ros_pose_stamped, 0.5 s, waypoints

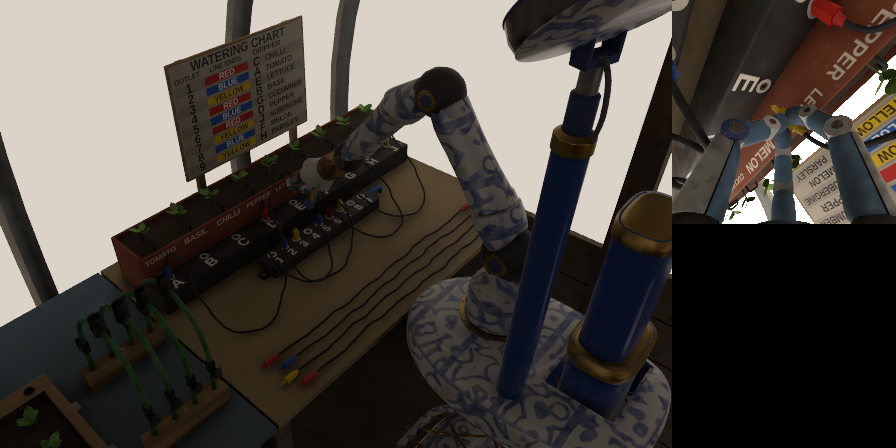R 675 -5 123, 74 0 -67, 67 9 74, 1, tips 0 -2 144, 11 4 146, -11 5 146. Base. Camera -322 887 1037, 55 -57 -62, -73 -68 -1
pose: {position: {x: 0.6748, y: -0.0051, z: 0.1226}, orientation: {x: 0.616, y: 0.675, z: 0.273, w: 0.301}}
gripper: {position: 0.0013}
thumb: {thumb_x: 0.0000, thumb_y: -0.0025, thumb_z: 0.1438}
index: {index_x: 0.0108, index_y: 0.0039, index_z: 0.1460}
middle: {middle_x: -0.0109, middle_y: 0.0051, middle_z: 0.1459}
base: {forward: 0.0000, left: 0.0000, turn_left: 0.000}

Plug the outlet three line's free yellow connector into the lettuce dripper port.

pose: {position: {x: 0.6813, y: -0.0052, z: 0.0994}, orientation: {x: 0.639, y: 0.642, z: 0.298, w: 0.301}}
gripper: {position: 0.0000}
thumb: {thumb_x: 0.0000, thumb_y: 0.0046, thumb_z: 0.1397}
index: {index_x: -0.0041, index_y: -0.0031, index_z: 0.1370}
middle: {middle_x: 0.0031, middle_y: -0.0020, middle_z: 0.1369}
base: {forward: -0.0001, left: 0.0000, turn_left: 0.000}
